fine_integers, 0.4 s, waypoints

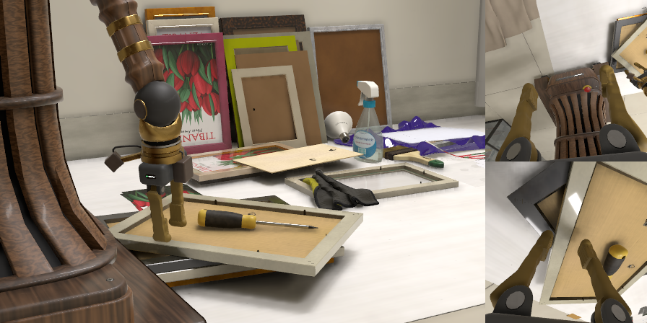R 208 -355 103, 10 -10 -99, 66 -74 14, 42. L 430 -21 456, 0 0 -100, 0 -100 0, 100. Camera -988 97 522, 87 -43 -24, -44 -90 -1
20759,-35514,10266,28136,10667,827,4232,43004,-2086,45633,31393,0,-41,10000

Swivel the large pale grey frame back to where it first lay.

20779,-35455,7568,28186,10486,778,4232,42992,-2082,45627,31404,3,-21,10000
